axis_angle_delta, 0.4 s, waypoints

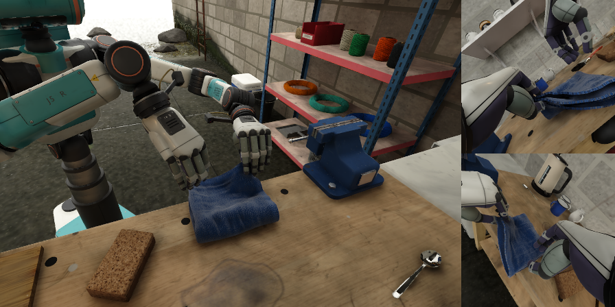R 651 -41 252, 1 10 -99, 99 -17 0, 30, tips 15 25 122, 21 70 123, 4 70 123, -12 71 119, -28 72 108. L 723 62 223, 46 -49 -74, -51 54 -67, 0, tips 16 -39 122, 22 -54 121, 4 -49 124, -13 -48 120, -28 -50 106. Camera 915 -317 566, -44 69 -58, 84 55 2

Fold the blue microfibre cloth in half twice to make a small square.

right position: 0.0 0.1 0.0; gripper: 3.0; thumb: -0.1 -0.1 -0.1; index: 0.0 0.0 0.0; middle: 0.0 0.0 0.0; ring: 0.0 0.0 0.0; little: 0.0 0.0 0.0
left position: 0.0 0.1 0.0; thumb: 0.5 -3.9 -2.5; index: -0.3 2.3 -1.1; middle: 0.1 1.3 -0.8; ring: 0.0 -0.1 0.0; little: 0.0 0.0 0.0
